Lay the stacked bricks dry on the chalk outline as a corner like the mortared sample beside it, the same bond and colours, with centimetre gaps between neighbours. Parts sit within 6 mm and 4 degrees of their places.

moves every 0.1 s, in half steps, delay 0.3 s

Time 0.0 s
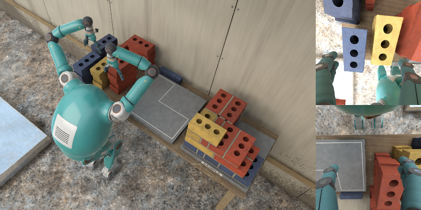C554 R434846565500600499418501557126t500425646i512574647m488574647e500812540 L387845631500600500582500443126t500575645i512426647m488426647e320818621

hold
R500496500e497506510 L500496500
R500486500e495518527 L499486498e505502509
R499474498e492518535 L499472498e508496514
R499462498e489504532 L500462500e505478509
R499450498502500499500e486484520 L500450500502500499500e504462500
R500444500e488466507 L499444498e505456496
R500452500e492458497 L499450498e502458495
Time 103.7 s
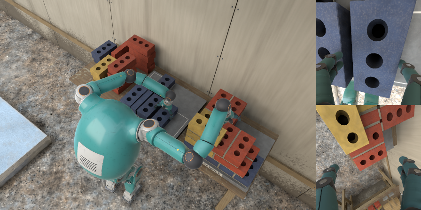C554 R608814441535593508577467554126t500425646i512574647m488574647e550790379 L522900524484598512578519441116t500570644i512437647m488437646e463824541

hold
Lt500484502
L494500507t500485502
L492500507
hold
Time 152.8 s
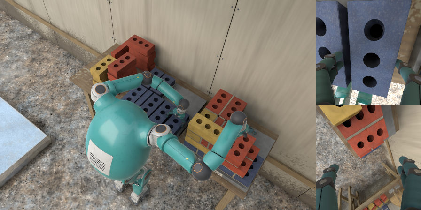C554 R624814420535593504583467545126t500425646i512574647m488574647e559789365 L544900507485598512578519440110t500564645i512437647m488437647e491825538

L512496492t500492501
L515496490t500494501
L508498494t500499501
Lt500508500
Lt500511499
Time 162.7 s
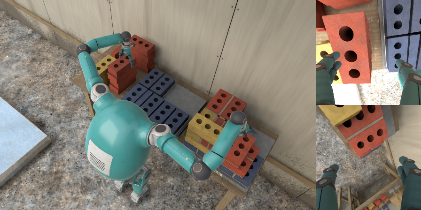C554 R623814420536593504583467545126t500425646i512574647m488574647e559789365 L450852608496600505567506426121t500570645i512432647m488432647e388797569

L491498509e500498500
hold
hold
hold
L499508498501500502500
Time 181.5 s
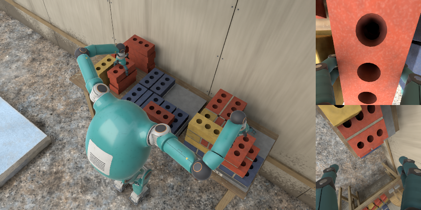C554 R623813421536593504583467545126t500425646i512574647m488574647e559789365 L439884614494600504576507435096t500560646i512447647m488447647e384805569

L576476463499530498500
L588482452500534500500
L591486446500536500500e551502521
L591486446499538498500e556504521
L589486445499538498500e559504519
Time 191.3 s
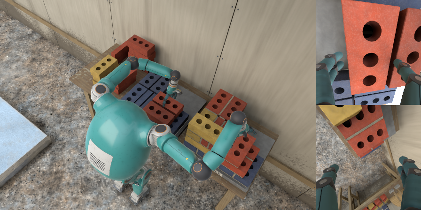C554 R623814420536593504583467545126t500425646i512574647m488574647e559790365 L532882538489598486440482422110t500564645i512437647m488437647e467818565

L499482498514500488500
L499496498512500492500
hold
L500500500502500499500
hold
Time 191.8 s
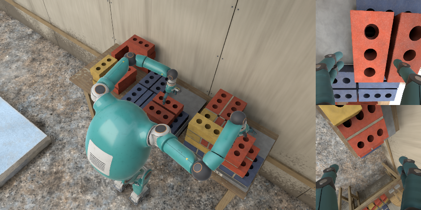C554 R623814420536593504583467545126t500425646i512574647m488574647e559790365 L532874538500600498439498421110t500564645i512437647m488437647e464810566

hold
B500501500
B500503499
B499506498
B499509497
B498513496
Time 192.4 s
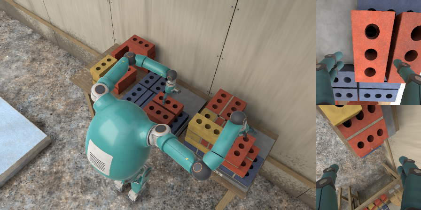C554 R623814420535593504583467545126t500425646i512574647m488574647e559790365 L532874538500600500439500421110t500564645i512437647m488437647e463810567

B498516495
B498518494
B498521493
B497524492
B497526491
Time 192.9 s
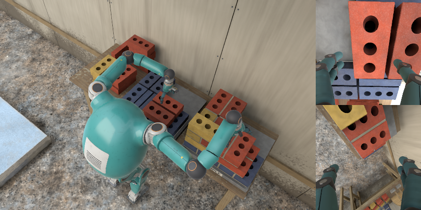C554 R617814421536593503584467543126t500425646i512574647m488574647e553790367 L527874540500600500438500422110t500564645i512437647m488437647e460810569

B497528491
B497531490
B496533489
B496534489
B496535489
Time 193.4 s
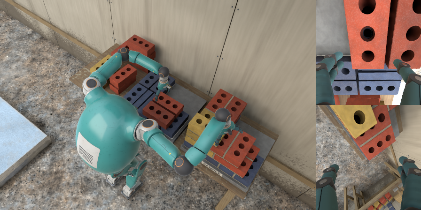C554 R604814423536593502585467541126t500425646i512574647m488574647e539790371 L518874545500600500435500424110t500564645i512437647m488437647e452810576

B496537488
B496538487
B496539487
B496539487
B496538488
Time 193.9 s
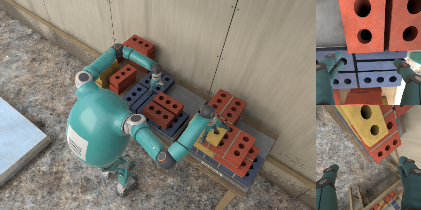C554 R586814427536593501587467537126t500425646i512574647m488574647e519790377 L506874553500600500432500427110t500564645i512437647m488437647e441810586

B496538488
B496539487
B496538487
B495537488
B496536489
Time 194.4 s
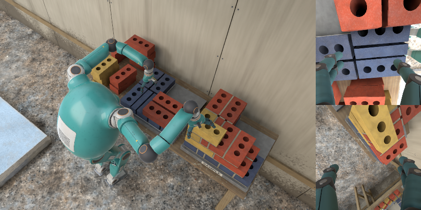C554 R567814432536593499588467533126t500425646i512574647m488574647e497790386 L493874562500600500428500430110t500564645i512437647m488437647e430810598

B496535489
B496533489
B497531489
B497529490
B497527491
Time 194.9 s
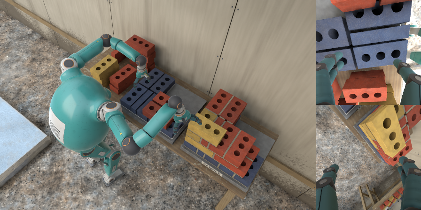C554 R548814438536593497590467529126t500425646i512574647m488574647e477790395 L480874571500600500425500434110t500564645i512437647m488437647e419810610

B497524492
B497521493
B498519494
B498516495
B499513496
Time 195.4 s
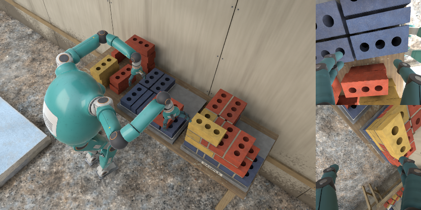C554 R535814443536593496591467525126t500425646i512574647m488574647e461790402 L472874578500600500423500436110t500564645i512437647m488437647e412810620

B499510497
B499507498
B499504499
hold
hold
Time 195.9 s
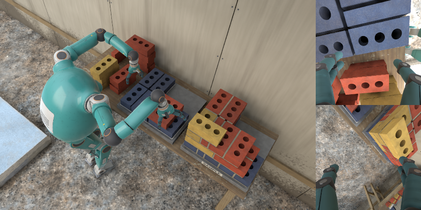C554 R528814445535593495591467524126t500425646i512574647m488574647e453790407 L467874581500600500422500438110t500564645i512437647m488437647e408810625

hold
L498500507500498500500t500490500i500506500m500506500
L495498515500492500500t500486500i500510500m500511500
L489496536500482500500i500510500m500511500
L482494555500474500500i500510500m500511500
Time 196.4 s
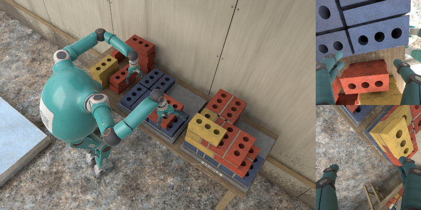C554 R528814445535593495591467524126t500425646i512574647m488574647e452790407 L467874582500600500422500438110t500564646i512437647m488437647e407810626

L477492571500468500500t500497500i500510500m500511500
L475488578500464500500t500497500i500510500m500511500
L475482580500464500500t500495500i500510500m500504500
L473478579500464500500t500493500i500504500m500505500
L475474578498464501500t500496500i500500499m500500499
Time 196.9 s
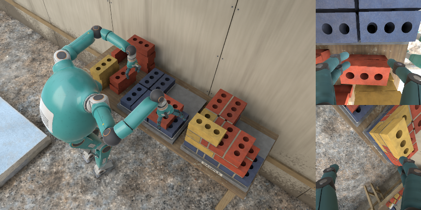C554 R528814446535593495591467524126t500425646i512574647m488574647e452790407 L463872595501600500438500422081t500551646i512452647m488454647e400809632

L476472579500462503500t500495500i500506499m500508499
L476470579501462502500t500501500i500502500m500502500
L476470579500464500500t500495500i500504500m500504500
L474470580500464500500t500498500i500499500m500498500e455482515
L473474579501464502500e460480511
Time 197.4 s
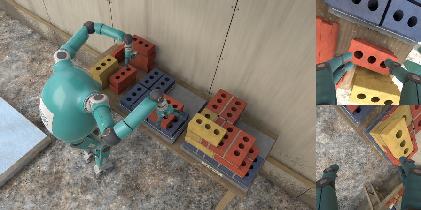C554 R528814446535593495591467524126t500425646i512574647m488574647e452790407 L455866617500600500469500405066t500544646i512460646m488461646e386806640

L475476578501464502500m500498500
L476482579500464500500
L474486580500462500500
L473490579501464502500
L475494580501464502500
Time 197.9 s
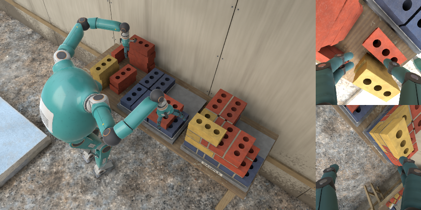C554 R528814445535593495591467524126t500425646i512574647m488574647e452790407 L448858639500600500503500400065t500542646i512460646m488460646e375801644

L476496579500464500500
L473498579502462499500
L473500579503462500500
L475500578501464502500
L476500579500464500500
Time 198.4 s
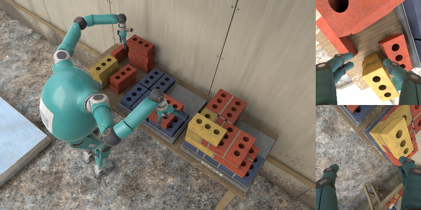C554 R528814445535593495591467524126t500425646i512574647m488574647e452790407 L441856661500600499537499407065t500542646i512460646m488460646e369802646

L476500579500464500500
L475500578501464502500
L478502569503468500500
L482510561503472500500
L487534540500482500500
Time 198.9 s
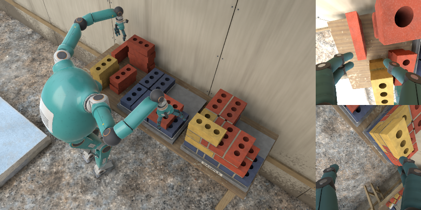C554 R528814446535593495591467524126t500425646i512574647m488574647e452790407 L434856682500600499567499426065t500542646i512460646m488460646e369803646

L494558521500490500500
L498576507
L498584501
L500584500
L500578500
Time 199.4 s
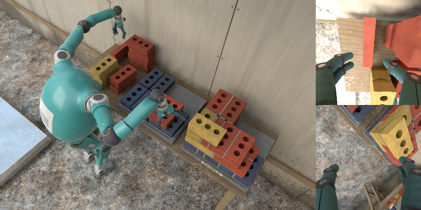C554 R528814446535593495591467524126t500425646i512574647m488574647e452790407 L430865694500600499580499440065t500542646i512460646m488460646e374808645

L500556500
L500532500
hold
L500504500
hold
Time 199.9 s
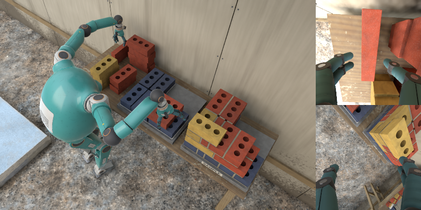C554 R528814446535593495591467524126t500425646i512574647m488574647e452790407 L430884694500600499580500440065t500542646i512460646m488460646e374818646

hold
L502506499
L502514499502500499500
L500530500
L500542503
L501550502
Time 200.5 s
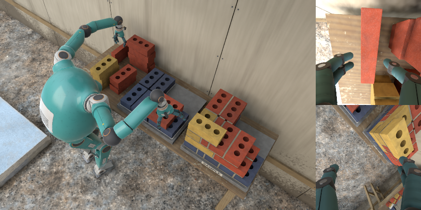C554 R528814446535593495591467524126t500425646i512574647m488574647e452790407 L431886694500600499580500439065t500542646i512460646m488460646e374819646

L500548500
L500534500
L500518500
L500506500
hold
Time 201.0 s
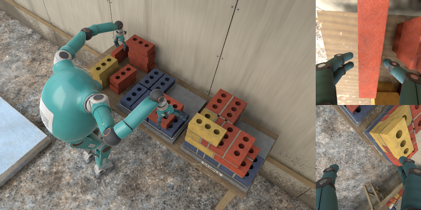C554 R528814446535593495591467524126t500425646i512574647m488574647e452790407 L430898694500600500580500439065t500542646i512460646m488460646e375825646

hold
Lt500496500i500504500m500504500
Lt500495500i500505500m500505500
Lt500495500i500505500
Lt500495500i500505500m500505500
Lt500495500i500505500m500505500
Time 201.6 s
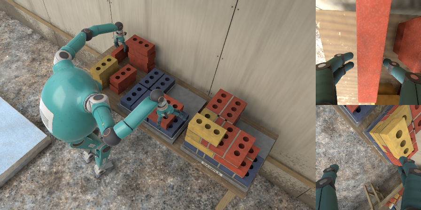C554 R528814446535593495591467524126t500425646i512574647m488574647e452790407 L431899694500600500580500439062t500540646i512461646m488461646e376826645

Lt500495500i500505500m500505500
Lt500495500i500505500m500505500
Lt500499500i500505500m500505500
Li500505500m500505500
Li500505500m500505500
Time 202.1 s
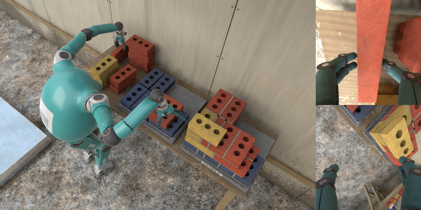C554 R528814446535593495591467524126t500425646i512574647m488574647e452790407 L431899694500600500580500439048t500533646i512468647m488468647e376826645

Li500501500m500500501
Lt500486497i500508498m500508498
Lt500473492i500517495m500517495
Lt500465485i500525491m500525490
Lt500467486m500525491
L498496501t500466486i500526491m500526491
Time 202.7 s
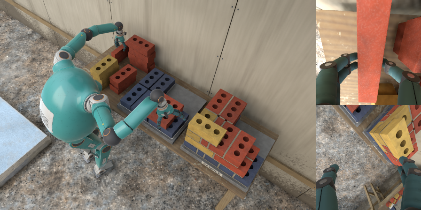C554 R528814446535593495591467524126t500425646i512574647m488574647e452790407 L431899694500600500580500440043t500533646i512473647m488473647e376826645

L498490501
L497482503
L497472503e497476503
L500454500e495468504
L503440497
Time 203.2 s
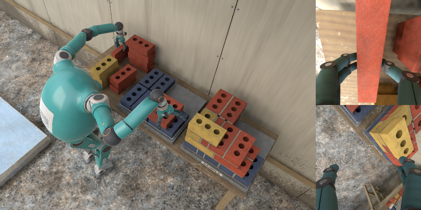C554 R528814446535593495591467524126t500425646i512574647m488574647e452790407 L431899694500600500579500439040t500530645i512473646m488473646e376826645

L503418497
L502402499
L502396499
L499402498
L502402499
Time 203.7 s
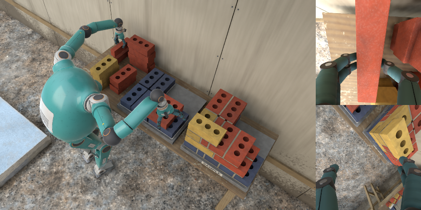C554 R528814446535593495591467524126t500425646i512574647m488574647e452789407 L430888694500600500580500439040t500530645i512473646m488473647e374819646

L502402499
L500402497
L500404497
L502414490500498500500
L507428478501494502500
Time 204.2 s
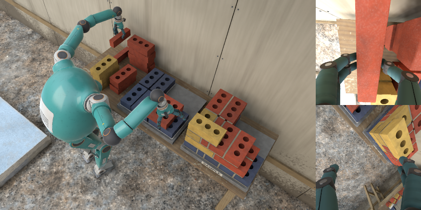C554 R528814446535593495591467524126t500425646i512574647m488574647e452789407 L431862694501600500580499439040t500530645i512473646m488473647e374807645

L517452453501484502500
L528472425500476500500
L535488406499470498500
L540492396499466498500
L540492396500464500500
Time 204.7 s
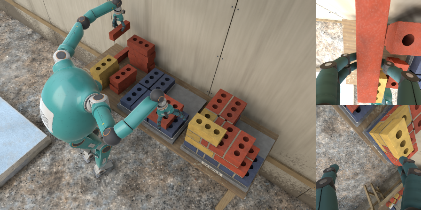C554 R528814446535593495591467524126t500425646i512574647m488574647e452789407 L433843689500600500583500444040t500530645i512473646m488473647e375798643

L539492395500462500500e508482493
L537492396499462498500e512484492
L539492395499464498500t500467487m500527490e521490490
L541492395499464498500e532486485
L538492398498464501500e537484481
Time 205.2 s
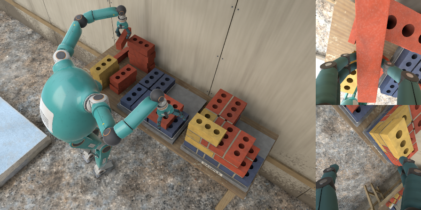C554 R528814446535593495591467524126t500425646i512574647m488574647e452790407 L443843662500600501596500473040t500530645i512473646m488473647e371795643

L537494396498464501500e543486479
L540492396499464498500e543486476
L538492398499464498500e547486472
L537496396500464500500e552490468
L538510398500464500500e555494466
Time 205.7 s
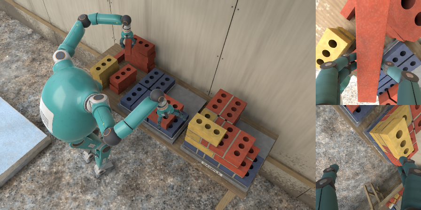C554 R528814446535593495591467524126t500425646i512574647m488574647e452790407 L454843634500600501600500507040t500530645i512473646m488473647e380792639

L538518401500464500500e552494463
L535532403500466500500e557506461
L533538407500468497500e555508460
L532550411499470498500e554514458
L532552414500470500500e554516453
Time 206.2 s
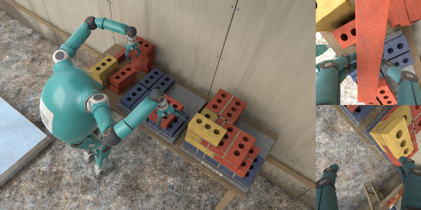C554 R528814446535593495591467524126t500425646i512574647m488574647e452790407 L465846606500600501592500539040t500530645i512473646m488473647e395790631

L533550413500468500500e555520447
L533550410499468498500e555526444
L533538413500470497500e550518441
L530528421502472499500e544514438
L521512445500480500500e529508454
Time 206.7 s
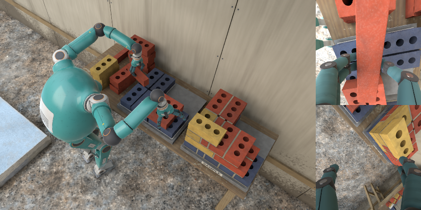C554 R528814446535593495591467524126t500425646i512574647m488574647e452789407 L474861581500600501576500565040t500530645i512473646m488473647e410795618

L511500470499490498500e513500475
Le505500493
L499492498
L497492500500500500500
L499492498
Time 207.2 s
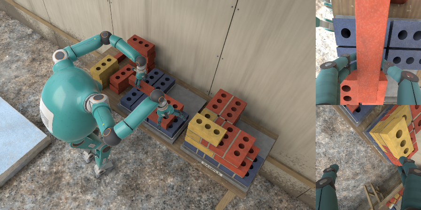C554 R528814445535593495591467524126t500425646i512574647m488574647e452789407 L481870564500600501561499579040t500530645i512473647m488473647e420799605

hold
L500500500498500501500
L500510500
L500524500498500501500
L500534500
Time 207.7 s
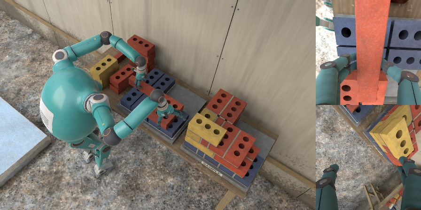C554 R528814446535593495591467524126t500425646i512574647m488574647e452789407 L481870564500600501561499579040t500530645i512473647m488473647e420799605

L498540501
L498540501
L499540498
L499538498
L500528500
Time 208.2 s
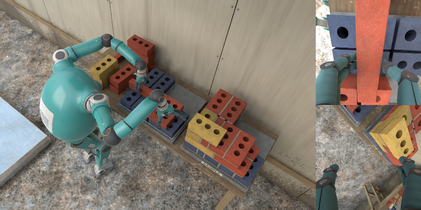C554 R528814446535593495591467524126t500425646i512574647m488574647e452789407 L481880564499600500561501580040t500530645i512473646m488473647e421805605

L500516500
hold
hold
hold
hold
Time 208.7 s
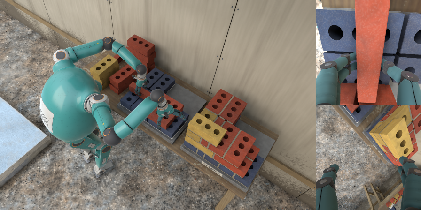C554 R528814446535593495591467524126t500425646i512574647m488574647e452789407 L481889564499600500561501580040t500530645i512473646m488473647e422811604

hold
L499502498t500483495i500514496m500515496
Lt500499500i500501500m500501500
Lt500502500i500499500m500499500
Lt500502500i500497500m500497500
Lt500503500i500496500m500496500
L498500501t500507500i500491500m500490500
Lt500517500i500484500m500484500
Lt500522500i500478500m500478500
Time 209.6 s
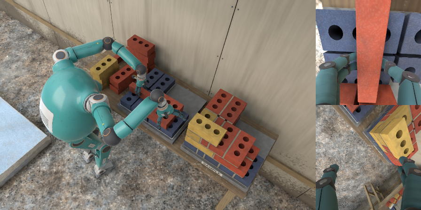C554 R528814446535593495591467524126t500425646i512574647m488574647e452789407 L481889564499600500561501580045t500533645i512471647m488471647e422811604

Lt500524500i500474500m500474500
Lt500522500i500475500m500476500
Lm500483499
Li500491499
hold
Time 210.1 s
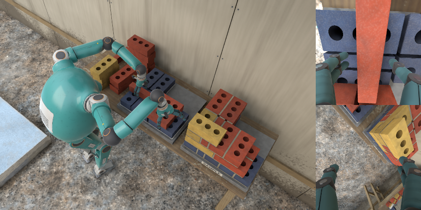C554 R528814446535593495591467524126t500425646i512574647m488574647e452789407 L481889564499600500561501580096t500558646i512445647m488444648e422811604

hold
hold
hold
hold
hold
